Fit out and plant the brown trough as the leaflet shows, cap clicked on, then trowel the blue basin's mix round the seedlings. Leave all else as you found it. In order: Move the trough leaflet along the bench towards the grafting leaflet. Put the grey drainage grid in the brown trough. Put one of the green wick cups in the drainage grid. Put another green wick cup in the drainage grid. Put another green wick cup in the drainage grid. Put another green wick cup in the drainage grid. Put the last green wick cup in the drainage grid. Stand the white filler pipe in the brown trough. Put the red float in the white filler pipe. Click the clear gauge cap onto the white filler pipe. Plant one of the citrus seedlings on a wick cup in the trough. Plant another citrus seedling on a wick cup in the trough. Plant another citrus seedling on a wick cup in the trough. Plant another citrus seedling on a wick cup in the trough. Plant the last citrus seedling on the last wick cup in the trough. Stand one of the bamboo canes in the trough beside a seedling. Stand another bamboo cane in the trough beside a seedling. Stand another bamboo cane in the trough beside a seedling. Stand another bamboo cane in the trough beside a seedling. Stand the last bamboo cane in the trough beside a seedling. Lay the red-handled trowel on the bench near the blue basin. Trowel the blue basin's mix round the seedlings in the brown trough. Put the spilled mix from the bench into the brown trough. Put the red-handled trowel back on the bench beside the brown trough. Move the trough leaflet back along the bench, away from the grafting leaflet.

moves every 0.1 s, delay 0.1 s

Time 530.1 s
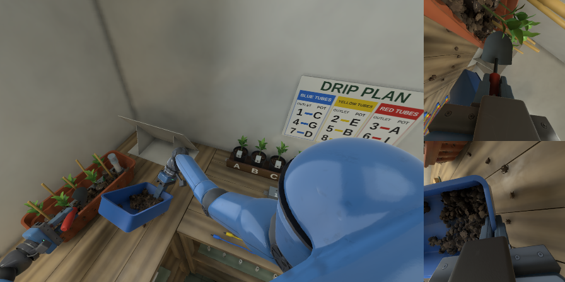C543 R433692363452574453536566566008e502633325 L367664334528521594468410530022e415645231

R498503497515500492500 L500499499500500499500
R495503498515500492500
R490503500515500492500
R483504504516500492500
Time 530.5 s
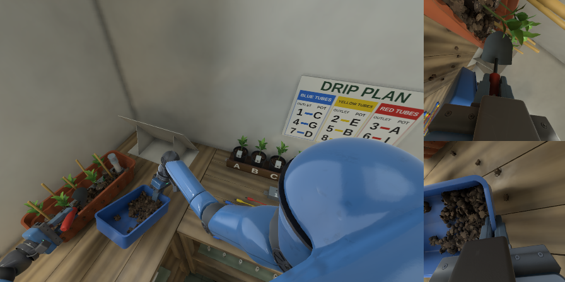C543 R431694362463589474544542579008e502639315 L367664334528521594468410530022e415645231

R477503507516500492500
R472501510515500492500
R469498511515500491500
R468492512515500491500
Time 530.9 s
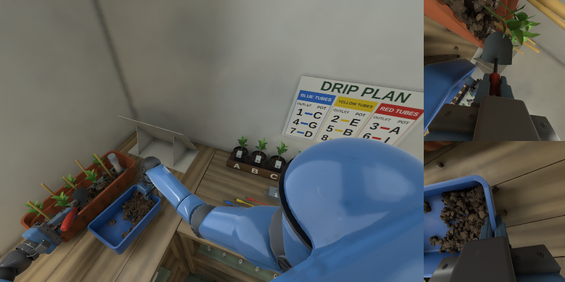C543 R420696366476597498548514587008e494637312 L367664334528521594468410530022e415645231

R468486512516500492500
R469481511516500492500
R473481509513500493500
R485488505507500497500
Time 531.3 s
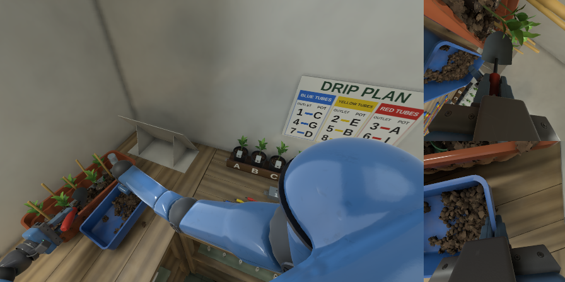C543 R406690372490597523548485586008e479627313 L367664334528521594468410530022e415645231

hold
hold
L502498500
hold
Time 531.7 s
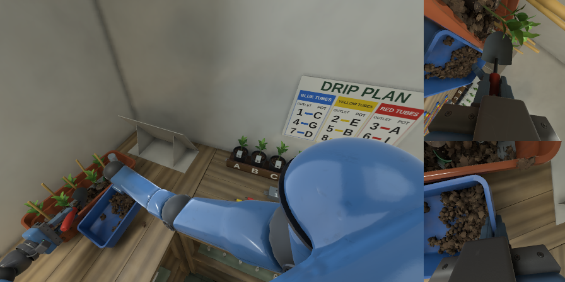C543 R404689373492596527548480586008e475623313 L367664334528521594468410530022e415645231

hold
hold
hold
R500498499
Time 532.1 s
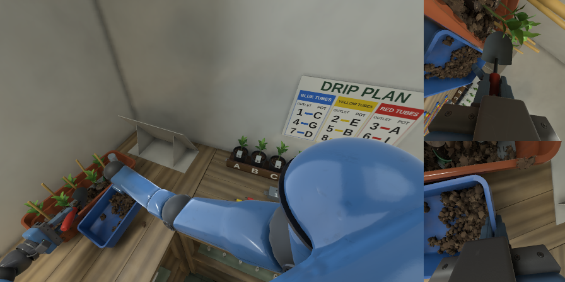C543 R404689373492596527548480586008e475623313 L367664334528521594468410530022e415645231

hold
hold
hold
hold
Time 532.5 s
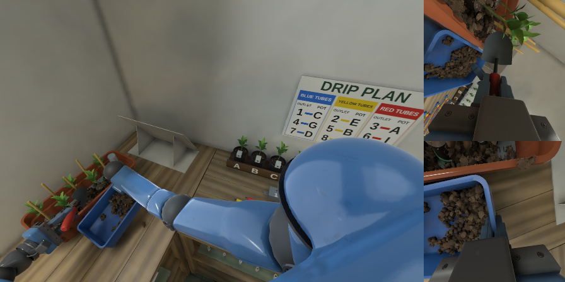C543 R404689373492596527548480586008e475623313 L367663334528521594468410530022e415645231

hold
hold
hold
L504493491501505506500
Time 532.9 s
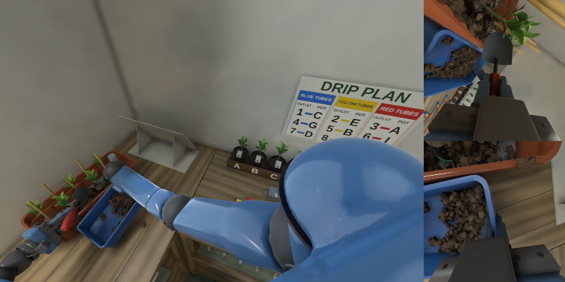C543 R404689373492596527548480586008e475623313 L367664334528521594468410530022e415645231

L507488484501510513500
L506489484502511515500
L504492488502512514500
L503495491502512514500
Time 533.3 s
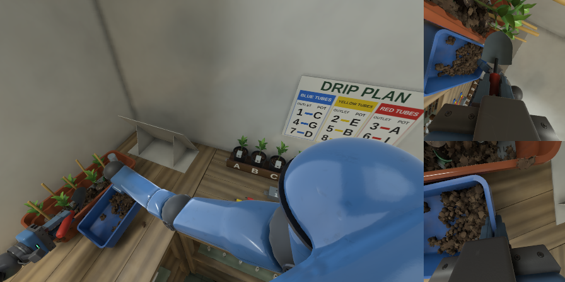C543 R404689373492596527548480586008e475623313 L369660328537525590489406531022e414645230

L503497492502511514500
L504498492501511514500
L503498491501512514500
L503499491502512514500
